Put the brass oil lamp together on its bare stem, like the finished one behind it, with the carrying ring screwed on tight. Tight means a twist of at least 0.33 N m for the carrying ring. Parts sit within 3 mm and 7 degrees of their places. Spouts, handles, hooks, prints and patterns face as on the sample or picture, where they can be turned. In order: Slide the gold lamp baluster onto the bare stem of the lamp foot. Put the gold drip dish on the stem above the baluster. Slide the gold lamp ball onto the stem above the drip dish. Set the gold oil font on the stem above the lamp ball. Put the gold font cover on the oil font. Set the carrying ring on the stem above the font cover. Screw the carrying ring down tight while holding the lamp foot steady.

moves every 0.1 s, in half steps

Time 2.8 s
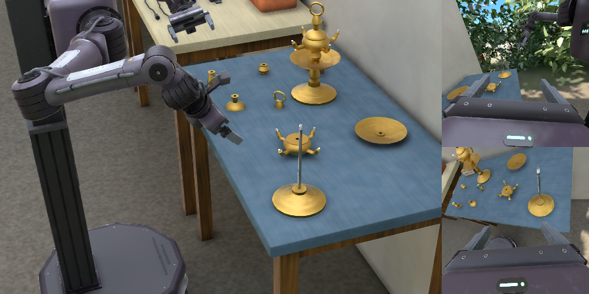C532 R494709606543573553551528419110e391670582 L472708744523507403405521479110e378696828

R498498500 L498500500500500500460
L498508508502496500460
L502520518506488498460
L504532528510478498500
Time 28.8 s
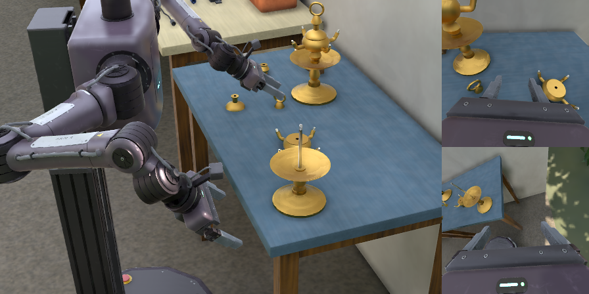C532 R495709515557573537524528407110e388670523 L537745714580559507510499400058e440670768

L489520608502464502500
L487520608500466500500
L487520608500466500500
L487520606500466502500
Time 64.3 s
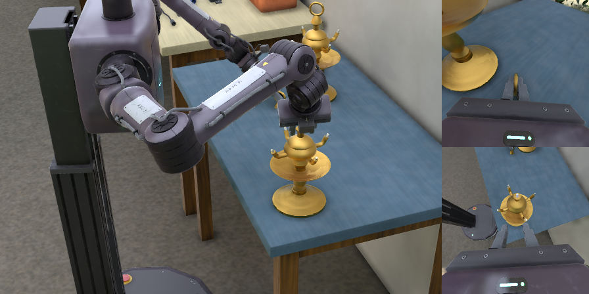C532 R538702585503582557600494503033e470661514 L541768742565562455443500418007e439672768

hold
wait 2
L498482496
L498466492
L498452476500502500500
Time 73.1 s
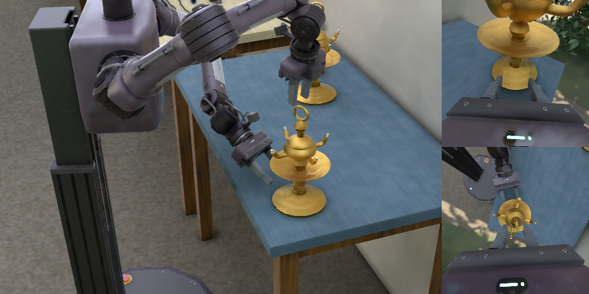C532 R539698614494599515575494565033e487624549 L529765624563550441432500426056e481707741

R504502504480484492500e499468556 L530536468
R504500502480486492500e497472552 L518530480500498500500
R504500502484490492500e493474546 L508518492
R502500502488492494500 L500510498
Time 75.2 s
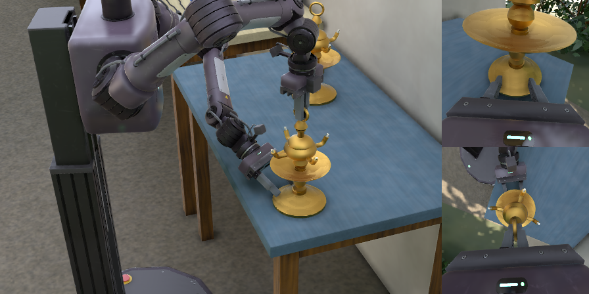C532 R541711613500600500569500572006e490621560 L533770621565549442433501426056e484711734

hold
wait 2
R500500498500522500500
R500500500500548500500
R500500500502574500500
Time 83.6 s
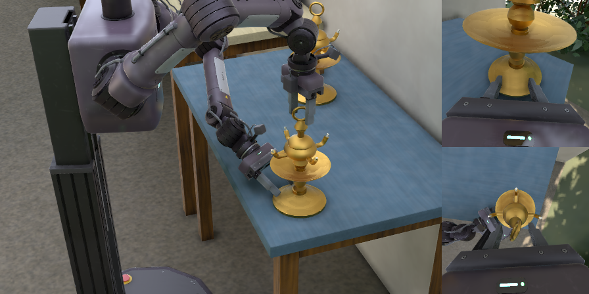C532 R541711613500600500550500413056e489619561 L533770621565549442433501426056e484711734

R498500500500394500500e502504500
R498500500500392500500
R498500498500394500500e502500502
R500498498500394500500
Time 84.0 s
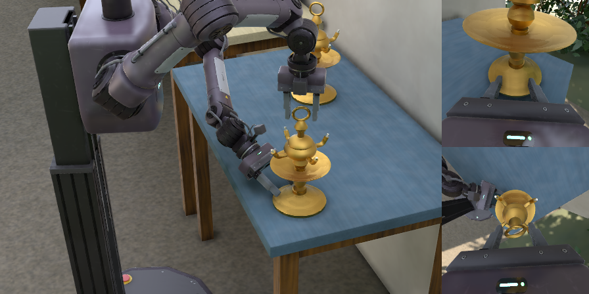C532 R541711614501600500599499487056e488618562 L533770621565549442433501426056e484711734

R500500496500394500500e502502502
R498500498500392500500
R498500498500394500500
R500498498500394500500
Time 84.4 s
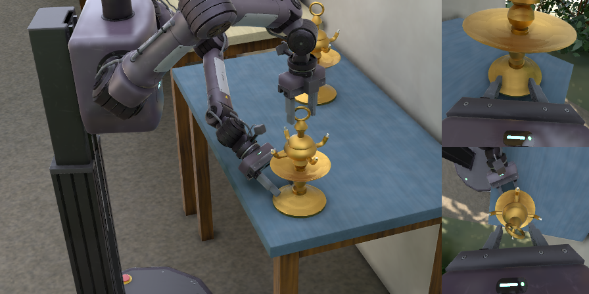C532 R541711613501600500578500563056e487617563 L533770621565549442433501426056e484711734

R500498498500396500500
R500500498500416500500
R498500500500440500460e475470542
R498500500500462500460e467464550
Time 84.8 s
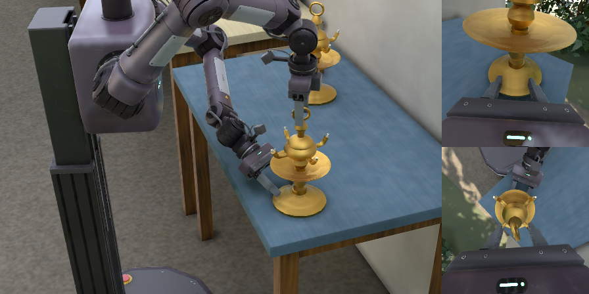C532 R541711613500600500524500597056e483611568 L533770621565549442433501426056e484711734

R498498498500480500460e478476536
R500498496500492500500
R500500496
R500500498500500500460
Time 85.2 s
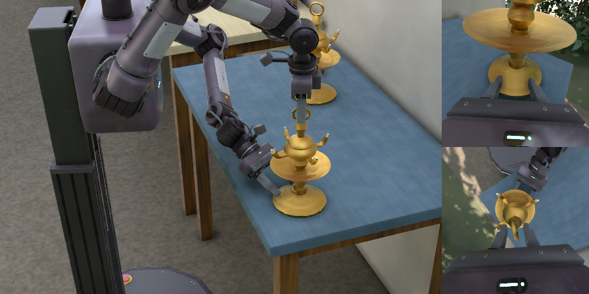C532 R541711613500600500515500599027e479608573 L533770621565549442433500426056e484711734

R498500498500500500473
hold
hold
hold
hold
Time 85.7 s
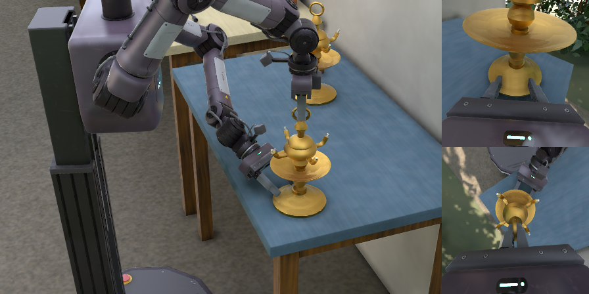C532 R541711613500600500515500599006e479608573 L533770621565549442433501426056e484711734

R498500498500524500500
R498500498500550500500
R500500500502576500500e522522474
R500500500502596500500e539540456
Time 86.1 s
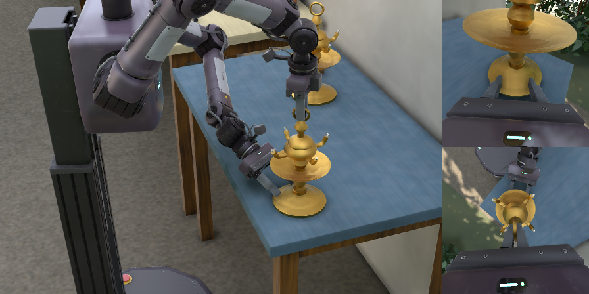C532 R541711613500600500540500592006e482610570 L533770621565549442433501426056e484711734

R500500500502604500500e547552449
R500500500502608500500
R500500500502608500500
R500500500500608500500
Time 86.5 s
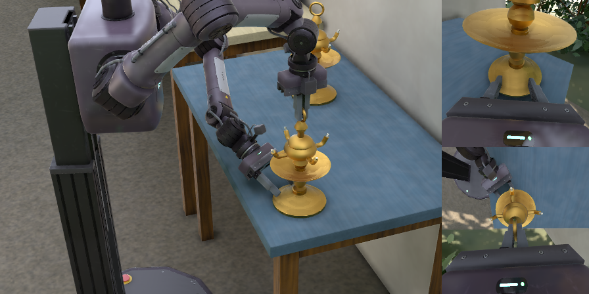C532 R541711613500600500597500526006e489618562 L533770621565549442433501426056e484711734

R500500500500608500500
R500500500502608498500
R500500500500606498500e512518490
R500500500500602500500
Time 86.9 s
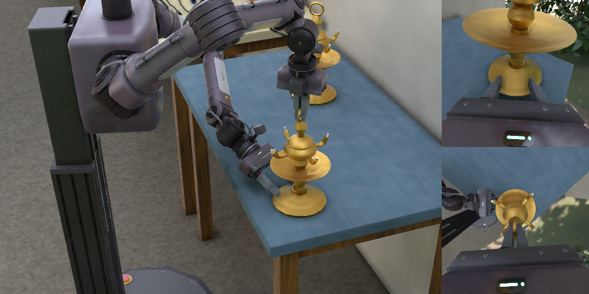C532 R541711613500600500590500456006e492623558 L533770621565549442433501426056e484711734

R500500500500576498500
R500500500500550498500
R500500500500538500500
R500500500500536500500e502504502
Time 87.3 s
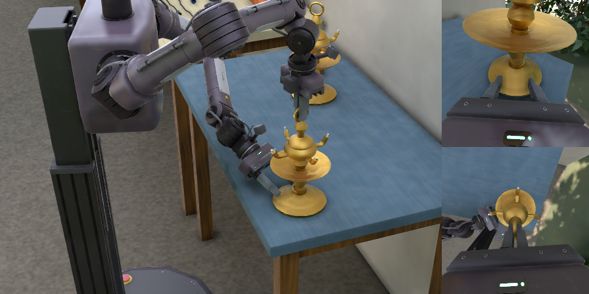C532 R541711613500600500555500417006e494626557 L533770621565549442433501426056e484711734

R500500498500536498500
R502500498500534498500e498496504
R502500498500534500500e496490508
R502500498500536498500
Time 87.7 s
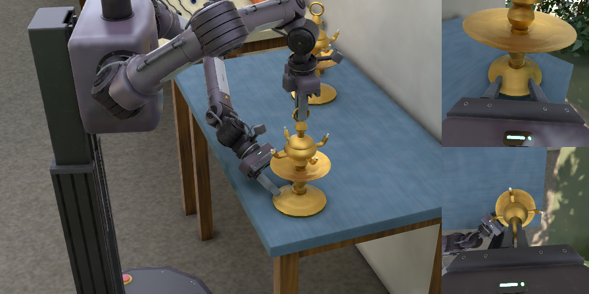C532 R541711613500600500528500404006e493625558 L533770621565549442433501426056e484711734

R502500498500536498500
R502500498500534500500
R502500498500534498500
R502500498500536498500e498496504
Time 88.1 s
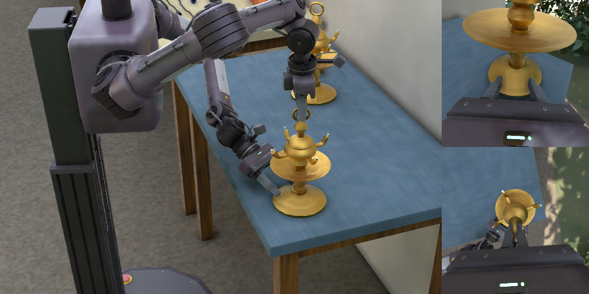C532 R541711613500600500501500400006e494627557 L533770621565549442433501426056e484711734

R502500498500536500500e494486508
R502500498500536498500
R502500498500536498500
R502500498500534500500
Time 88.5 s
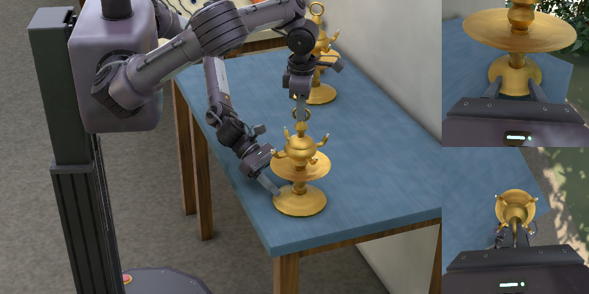C532 R541711613500600500473500404006e493626557 L533770621565549442433501426056e484711734

R502500498500534498500
R500500498500540498500e498498502
R502500498500566500500e494490508
R500500498500592500500e498496504
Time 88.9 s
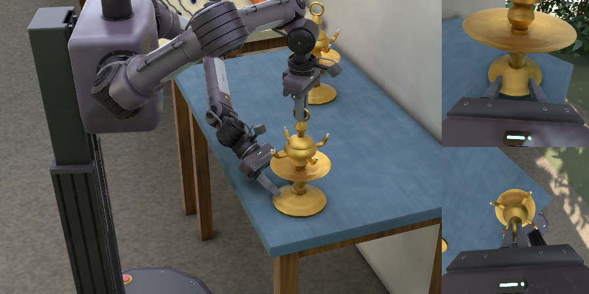C532 R541711613500600500440500420006e493625557 L533770621565549442433501426056e484711734

R500500498500604498500e500500502
R500500498500608500500e502500502
R500500498500608500500e504504500
R500500498500608500500e502502502
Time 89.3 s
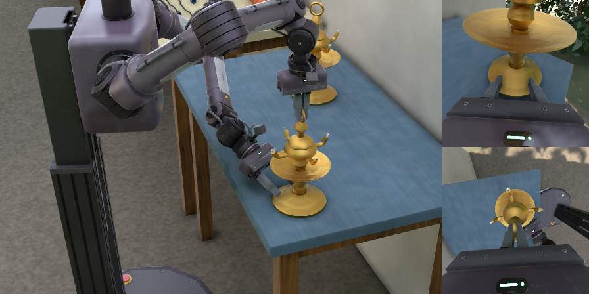C532 R541711614500600500401500487006e493626557 L533770621565549442433501426056e484711734

R500500498500608500500e502502502
R500500498500602500500e500498504
R500500498500576500500
R500500498500550500500
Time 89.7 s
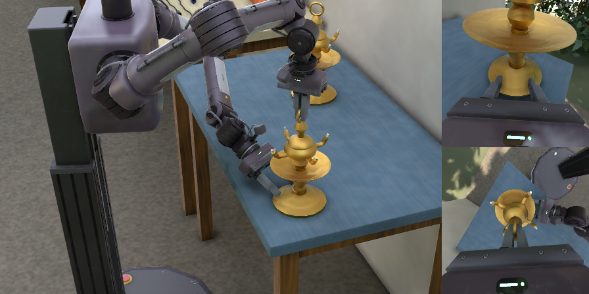C532 R541711613500600500414500552006e493626557 L533770621565549442433501426056e484711734

R500500498500538500500
R498500498500536500500e498494506
R498500498500536500500e494486508
R498500498500540500500
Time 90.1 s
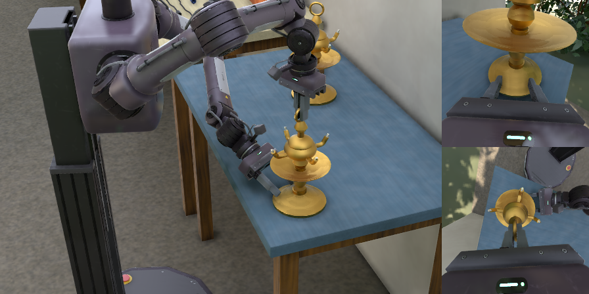C532 R541711613500600500436500577006e493625557 L533770621565549442433501426056e484711734

R498500498500566500500
R498500498500588500500e508514498
R498500498500582500500e500500504
R498500498500562500540e498496506
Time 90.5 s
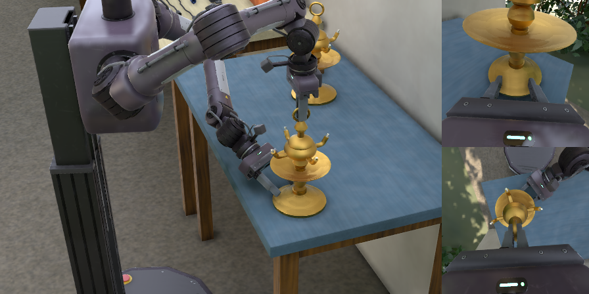C532 R541711613500600500487500599006e493626557 L533770621565549442433501426056e484711734

R498500498500538500540
R498500498500520500540
R498500498500510500540
R498500498500502500540
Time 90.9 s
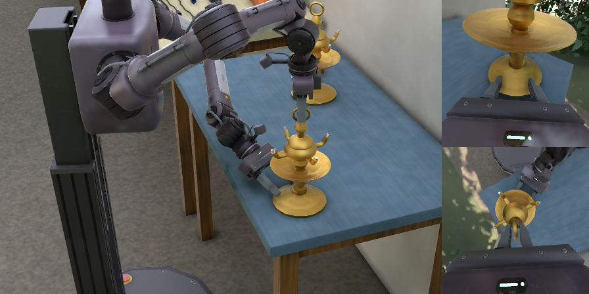C532 R541711613500600500507500600025e494627557 L533770621565549442433501426056e484711734

R500500500500500500532
hold
hold
hold
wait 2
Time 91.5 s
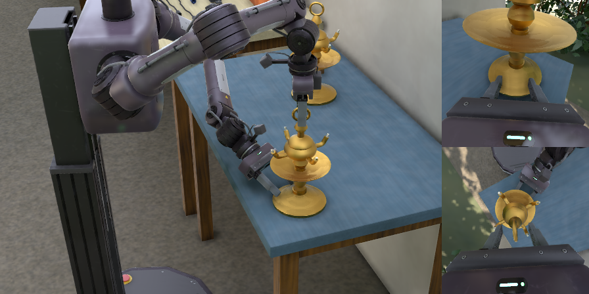C532 R541711613500600500507500600057e494627557 L533770621565549442433501426056e484711734

R498500498500472500500
R498500498500444500500e494488506
R498498498500420500500
R500500498500402500500e490480512
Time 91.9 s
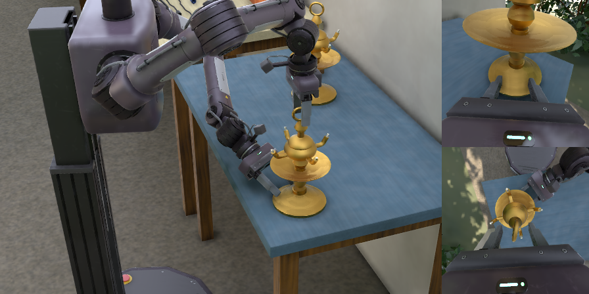C532 R541711613500600500469500595057e492624558 L533770621565549442433501426056e484711734

R500500498500396500500
R498500498500394500500
R498500498500394500500e486478518
R500500498500394500500e490484514
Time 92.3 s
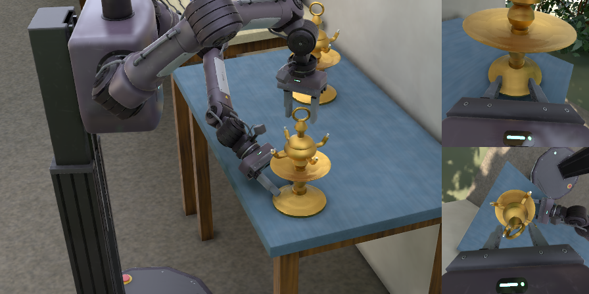C532 R541712613500600500410500544057e489620561 L533770621565549442433501426056e484711734

R500498498500394500500
R498498498500394500500e502502500
R498500498500394500500
R500500498500394500500e504504502
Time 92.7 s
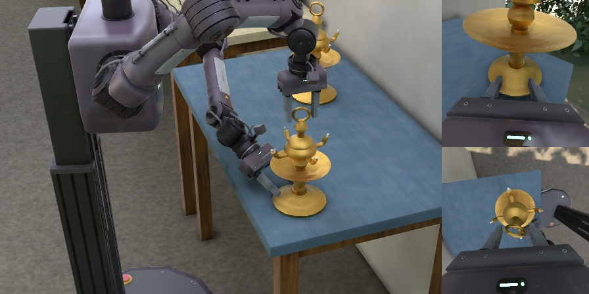C532 R541712613500600500406500465057e489619561 L533770621565549442433501426056e484711734

R500500500500394500500
R498500498500394500500e502502500
R498498498500394498500e504506496
R500500498500394500500
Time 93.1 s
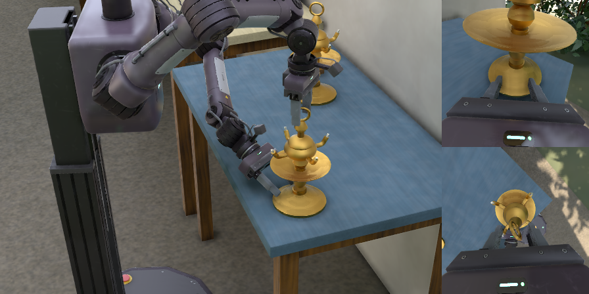C532 R541711613500600500460500408057e489619561 L533770621565549442433500426056e484711734

R500500498500394500500e504502502
R498500500500394500500
R498500498500394500500e502502500
R498498498500392500500e502504500
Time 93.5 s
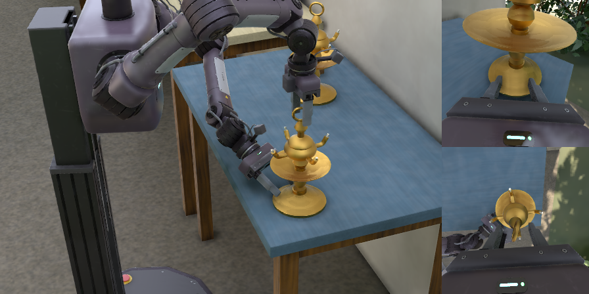C532 R541711613500600500540500408057e489618561 L533770621565549442433500426056e484711734

R500500498500394500500e504504500
R500500498500394500500e504502502
R498500498500394500500e502500504
R498500498500394500500e500500504
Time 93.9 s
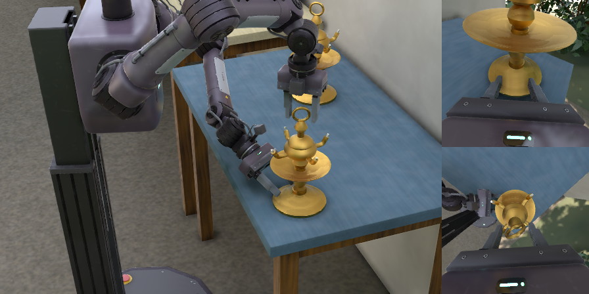C532 R541711613500600500590500456057e489619561 L533770621565549442433500426056e484711734

R498500500500394500500e500498506
R500500498500394500500e504502502
R500500498500394500500
R500500498500392500500
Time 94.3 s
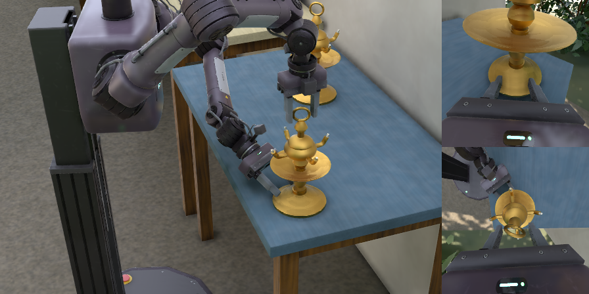C532 R541712613500600500590500544057e488618562 L533770621565549442433501426056e484711734

R498498498500392500500
R498498498500398500500
R500500498500416500500
R500500498500440500460e480476532
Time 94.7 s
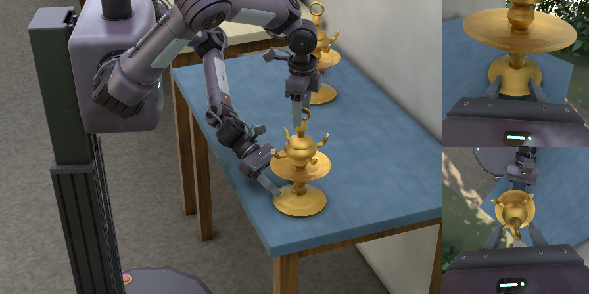C532 R541712613500600500536500593057e485614565 L533770621565549442433501426056e484711734

R498498498500462500460e474470540
R498498498500480500460e480478532
R500498498500492500500
R500500498500498500460
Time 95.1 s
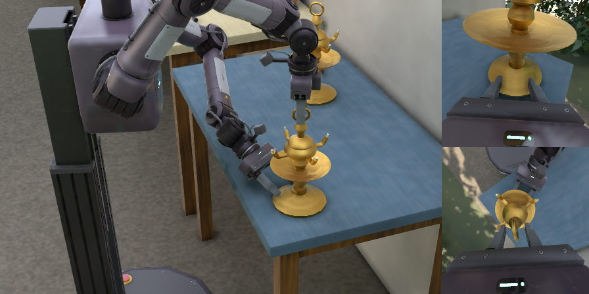C532 R541711613500600500517500598034e480609572 L533770621565549442433500426056e484711734

R500500498500500500467
hold
hold
hold
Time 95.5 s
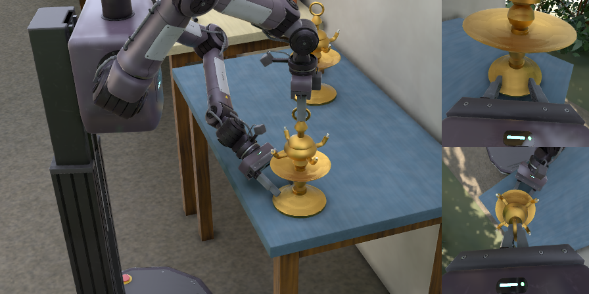C532 R541711613500600500517500598006e480609572 L533770621565549442433501426056e484711734

R498500498500524500500
R498500498500550500500
R498500500502576500500
R498500500502596500500e530534464
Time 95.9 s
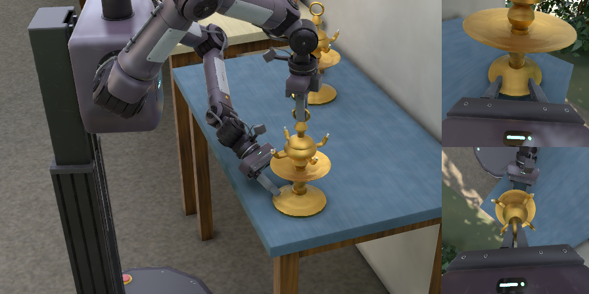C532 R541711613500600500550500587006e482611569 L533770621565549442433501426056e484711734

R500500500500604500500e547554451
R500500500500606500500e543554455
R500500500502608498500
R500500500500602498500
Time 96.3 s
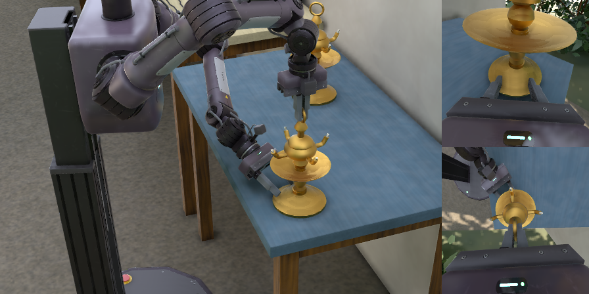C532 R541711613500600500597500524006e490620560 L533770621565549442433501426056e484711734

R500500500500576500500
R500500500500550500500
R500500500500538498500
R500500500500536498500
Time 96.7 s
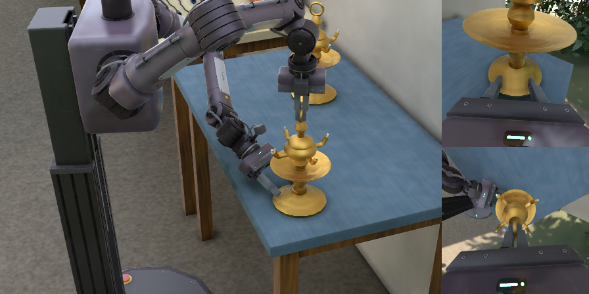C532 R541711613500600500598500478006e492623558 L533770621565549442433501426056e484711734

R500500500500536500500e500500502
R500500500500540500500
R500500500500564498500
R500500500500586498500
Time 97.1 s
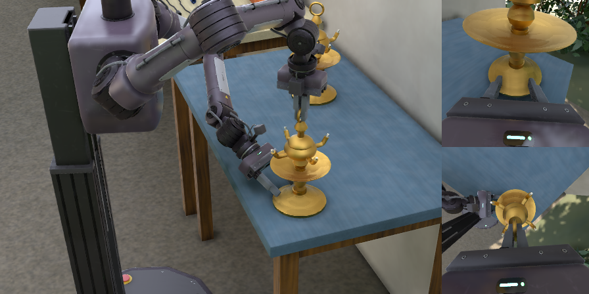C532 R541711613500600500583500444006e492625558 L533770621565549442433501426056e484711734

R500500500500574500500
R500500500500550500500e504504500
R500500500500538498500e498494504
R500500500500534500500e496490508
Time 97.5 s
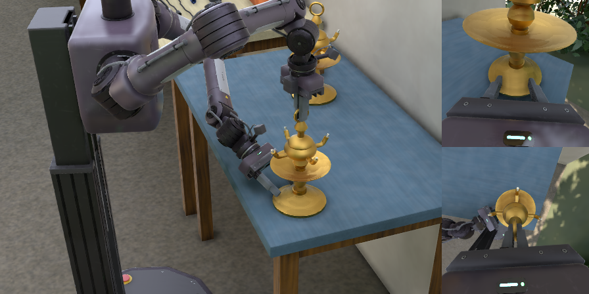C532 R541711613500600500551500414006e493626557 L533770621565549442433501426056e484711734

R500500500500534500500
R500500500500536498500
R500500498500536500500
R500500498500534500500
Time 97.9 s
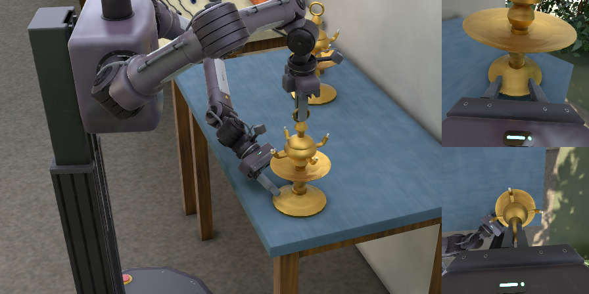C532 R541711613500600500526500403006e494626557 L533770621565549442433501426056e484711734

R500500498500534498500e498496504
R502500498500536500500e494488508
R502500498500534500500
R500500498500540498500
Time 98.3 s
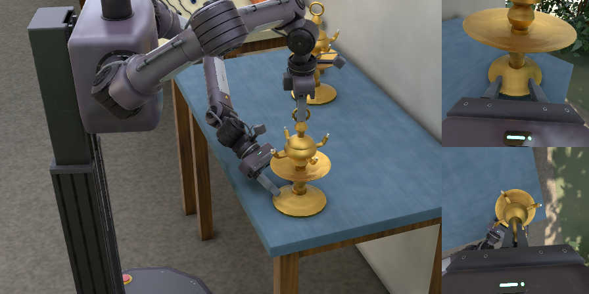C532 R541711613500600500499500400006e493625557 L533770621565549442433501426056e484711734

R500500498500566498500e504504500
R502500498500592500500e500496506
R500500498500604500500e500498504
R500500498500606500500e500500504
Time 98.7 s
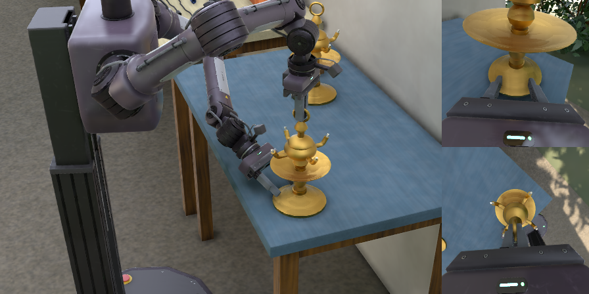C532 R541712613500600500449500414006e493625557 L533770621565549442433501426056e484711734

R500500498500606500500e500502502
R500500498500606500500e504504500
R500500498500608500500e502502502
R500500498500608500500e502502502
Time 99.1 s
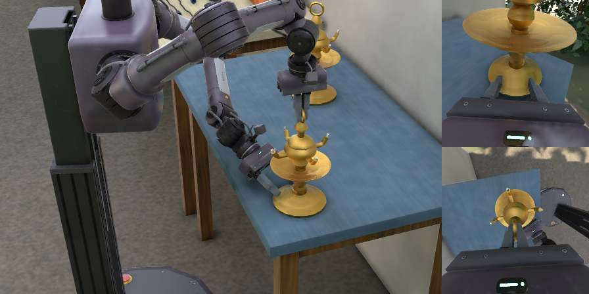C532 R541712613500600500401500488006e493626557 L533770621565549442433501426056e484711734

R500500498500606500500e502500504
R500500498500606500500e502500502
R500500498500608500500e500498504
R500500498500608500500e502502502
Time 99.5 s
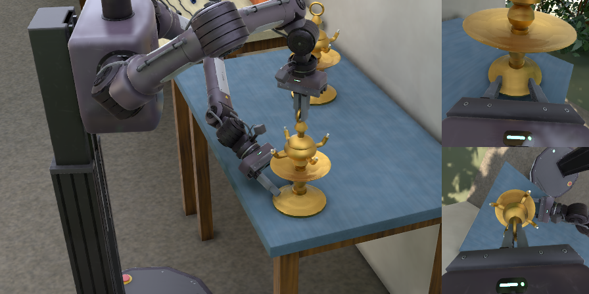C532 R541712613500600500423500564006e493625557 L533770621565549442433501426056e484711734

R498500498500606500500e502500502
R498500498500604500500
R498500498500586500500e506510498
R498500498500562500540
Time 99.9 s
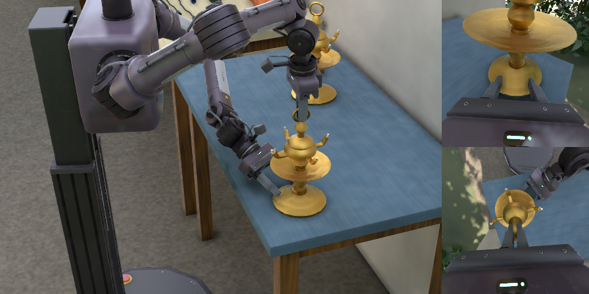C532 R541712613500600500488500599006e494627557 L533770621565549442433500426056e484711734

R498500498500538500540
R498500498500520500540
R498500498500508500540
R500500498500502500533
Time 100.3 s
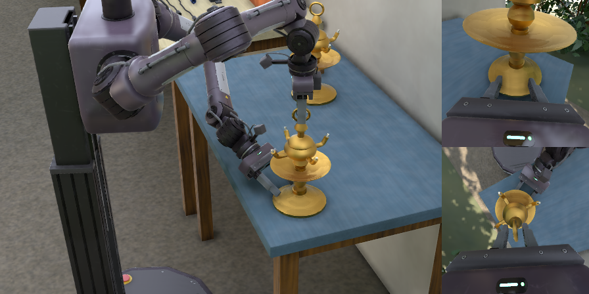C532 R541712613500600500507500600038e494628556 L533770621565549442433500426056e484711734

hold
hold
hold
R498500498500472500500
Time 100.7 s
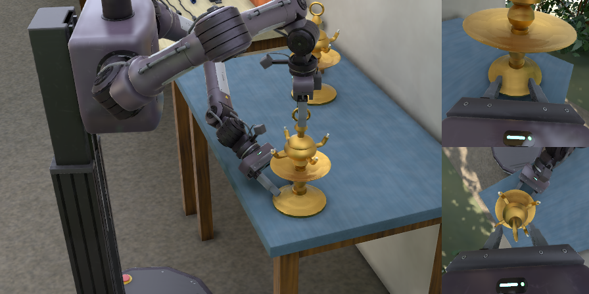C532 R541712613500600500507500600056e494628556 L533770621565549442433500426056e484711734

R498500498500444500500
R498500500500420500500e492482510
R498500500500402500500
R498498498500394500500
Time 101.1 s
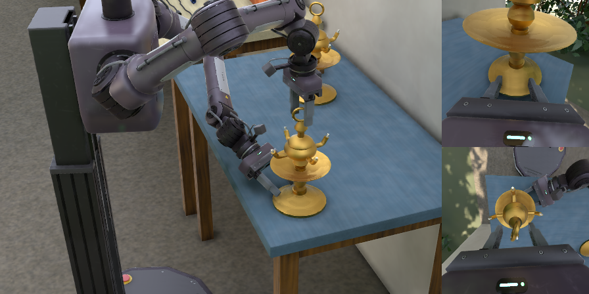C532 R541712613500600500451500587056e493625558 L533770621565549442433500426056e484711734

R500500498500394500500e488480514
R500500498500394500500
R500498498500394500500e486478518
R498498498500394500500e492486512
